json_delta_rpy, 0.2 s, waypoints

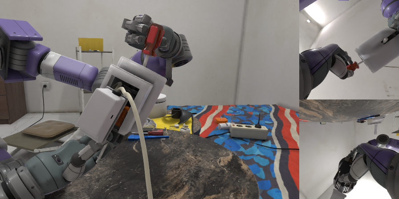R 702 108 239, 55 46 69, -41 88 -26, 75, tips 23 4 124, 22 95 126, 4 95 125, -12 94 122. L 732 172 393, 74 -67 -1, 63 70 -35, 19, tips 13 -30 124, 24 -63 125, 6 -64 125, -10 -43 55. Camera 960 -124 375, -60 77 -23, 79 62 2

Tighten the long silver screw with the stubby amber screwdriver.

{"right": {"position": {"x": 0.1, "y": 0.8, "z": 3.5}, "rotation": {"roll": 0.2, "pitch": -0.3, "yaw": 0.0}, "grip": 0.63, "thumb": {"thumb_x": -3.3, "thumb_y": 58.1, "thumb_z": -18.0}, "index": {"index_x": -1.0, "index_y": -38.6, "index_z": -3.1}, "middle": {"middle_x": 0.0, "middle_y": -20.1, "middle_z": -2.0}, "ring": {"ring_x": 0.5, "ring_y": -8.3, "ring_z": 0.2}}, "left": {"position": {"x": 0.4, "y": 0.1, "z": 2.5}, "rotation": {"roll": -0.7, "pitch": -1.4, "yaw": -4.1}, "grip": 0.04, "thumb": {"thumb_x": 4.6, "thumb_y": -15.2, "thumb_z": -4.1}, "index": {"index_x": -1.2, "index_y": 8.4, "index_z": -2.4}, "middle": {"middle_x": 0.4, "middle_y": 6.1, "middle_z": -2.5}, "ring": {"ring_x": 0.0, "ring_y": 0.0, "ring_z": -0.1}}}
